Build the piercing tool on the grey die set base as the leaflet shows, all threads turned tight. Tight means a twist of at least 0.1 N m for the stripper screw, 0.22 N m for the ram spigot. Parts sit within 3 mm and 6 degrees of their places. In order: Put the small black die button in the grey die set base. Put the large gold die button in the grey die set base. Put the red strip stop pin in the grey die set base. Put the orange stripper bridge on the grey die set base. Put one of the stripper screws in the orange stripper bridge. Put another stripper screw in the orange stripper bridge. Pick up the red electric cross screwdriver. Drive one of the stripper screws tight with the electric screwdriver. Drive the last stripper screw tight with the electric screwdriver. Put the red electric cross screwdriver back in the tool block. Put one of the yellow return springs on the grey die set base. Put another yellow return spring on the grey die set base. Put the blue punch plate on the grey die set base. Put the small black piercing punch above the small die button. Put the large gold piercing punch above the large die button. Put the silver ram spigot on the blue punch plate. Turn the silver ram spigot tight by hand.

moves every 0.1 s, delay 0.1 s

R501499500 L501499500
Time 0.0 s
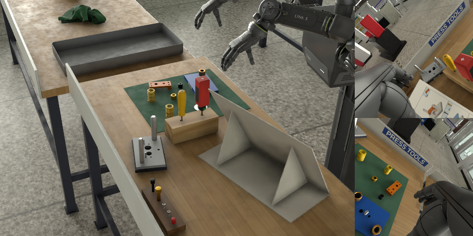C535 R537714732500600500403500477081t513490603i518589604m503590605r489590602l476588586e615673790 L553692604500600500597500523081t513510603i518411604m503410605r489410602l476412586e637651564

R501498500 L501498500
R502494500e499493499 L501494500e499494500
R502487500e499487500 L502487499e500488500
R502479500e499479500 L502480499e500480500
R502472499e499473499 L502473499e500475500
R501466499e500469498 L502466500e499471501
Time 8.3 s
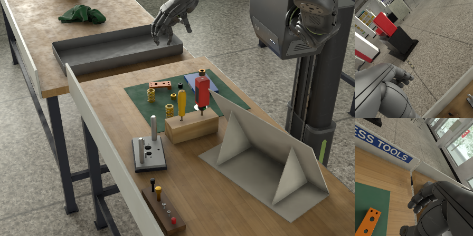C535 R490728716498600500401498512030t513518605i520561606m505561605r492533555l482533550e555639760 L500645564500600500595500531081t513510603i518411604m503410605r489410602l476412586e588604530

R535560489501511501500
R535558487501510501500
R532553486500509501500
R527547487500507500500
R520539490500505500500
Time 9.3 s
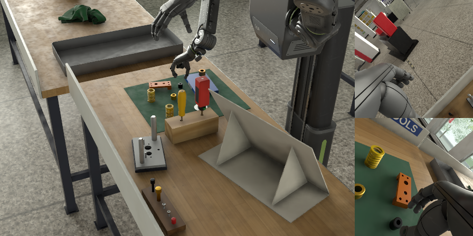C535 R507762710497600501404497529031t513518605i520561605m505561605r492533555l482533550e546668757 L500645564500600500595500531081t513510603i518411604m503410605r489410602l476412586e588604530

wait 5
R502499500
hold
hold
hold
R500505500
R500511500
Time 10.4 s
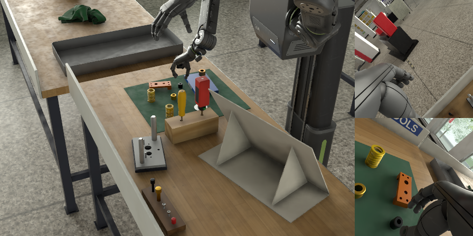C535 R507762710497600501404497529031t513518605i520561605m505561605r492533555l482533550e546668757 L500645564500600500595500531081t513510603i518411604m503410605r489410602l476412586e588604530

R500515500
R500516500
R500515500
R500515499
R501513500
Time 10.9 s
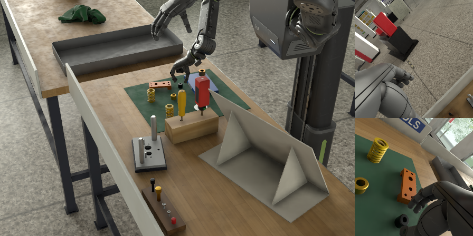C535 R506768710497600501404497529031t513518605i520561605m505561605r492533555l482533550e546672756 L500645564500600500595500531081t513510603i518411604m503410605r489410602l476412586e588604530

R501511500
R502507500
R501504500
hold
Rt500504500i500497500m500497500
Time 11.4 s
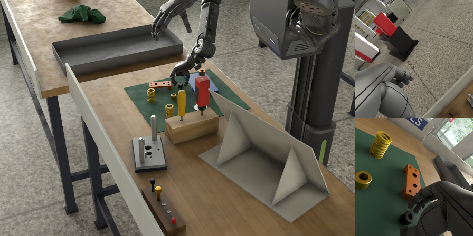C535 R506771710497600501404497529031t513518605i520561605m505561605r492533555l482533550e546675755 L500645564500600500595500531081t513510603i518411604m503410605r489410602l476412586e588604530

Rt500506500i500494500m500495500
Rt500506500m500495500
Rt500505500i500494500m500495500
Rt500505500i500494500m500495500
Rt500505500i500494500m500495500
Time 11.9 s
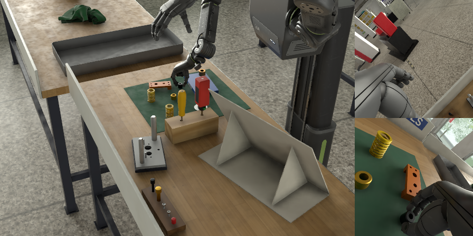C535 R506772710497600501404497529017t513524605i520554606m505555605r492533555l482533550e546675755 L500645564500600500595500531081t513510603i518411604m503410605r489410602l476412586e588604530

Rt500500499i500499500m500495500
Rt500503499i499497499m500499499
R502498500t500507498i499496499m500499499r500500499l500500499
R501491500r500501498l500500498
R501481499r500500498
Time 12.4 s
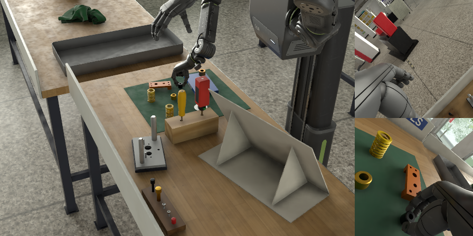C535 R506771710497600501404497529014t512525605i520552606m505552605r492533555l482533550e546675755 L500645564500600500595500531081t513510603i518411604m503410605r489410602l476412586e588604530

R497468495t501505499m500498499r500501498l500500498
R492460490
R481460476500499501500
R471465463500497501500
R463471451500496500500
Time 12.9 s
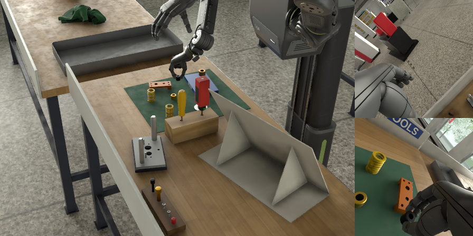C535 R503759706497600501404497529014t512525605i520552606m505552605r492535552l482533547e546669756 L501645564500600500595500531081t513510603i518411604m503410605r489410602l476412586e588604530

R460476445500495500500
R461478441500495500500e470532472
R463480439500495500500e467532467
R467481438500495500500e465530462
R470482438500495500500e458518458
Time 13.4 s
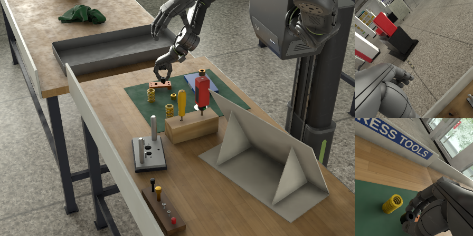C535 R489751687497600501403497523014t512525605i520552606m505552605r492535552l482533547e536680748 L500645564500600500595500531081t513510603i518411604m503410605r489410602l476412586e588604530

R474483436499494501500e445494452
R475484434499494501500e438477446
R477484433500495501500e439469440
R479484432501495501500e448473437
R483485431501495501500e457477434
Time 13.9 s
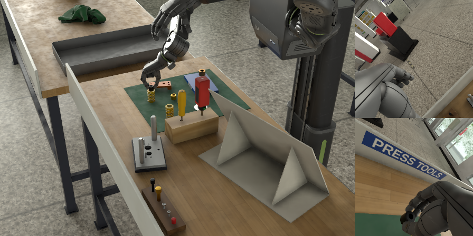C535 R477745658497600500401497516014t512525605i520552606m505552605r492535552l482533547e516679729 L500645564500600500595500531081t513510603i518411604m503410605r489410602l476412586e588605530

R488486429500494500500e465480432
R492488427500494500500e470477429
R496489426499495500500e476474426
R500489426499495500500e481468422
R503490427500495501500t502506499r500500499e489467420
